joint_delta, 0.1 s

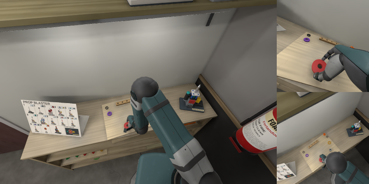R joints -43 61 124 -47 33, 373 339 48, -11 34 -93, 95 31 0, 34, tips 15 12 124, 15 79 125, 6 44 65. Torso joints 781. Base. Head 11 51. Camera 14 188 927, 61 12 -78, 19 -98 0

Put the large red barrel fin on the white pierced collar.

R553449545506500485t500510499i501491499m500500498 B500500500
